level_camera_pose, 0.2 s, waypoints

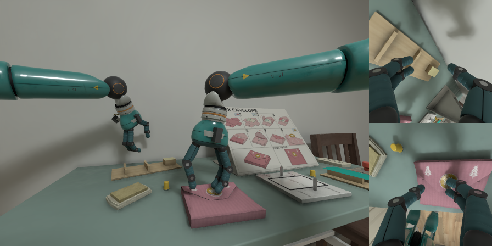R 40 141 310, -19 98 -4, 96 20 18, 43, tips 0 -20 149, 12 40 148, -12 39 147. L -177 80 544, 21 83 52, 32 -56 77, 67, tips 0 43 142, 12 -41 143, -12 -41 143. Base. Head 9 0. Camera 190, 0 0 100, 100 0 0
R510535327481598496596520518043t500500500i500500500m500500500 L456520386521583552532444577067t500500500i500500500m500500500 B500500500 E500500

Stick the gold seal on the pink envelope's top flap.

R510537327481598495596520518041i500499499m500499500 L456520386521583552530444577067t500500499 E499500
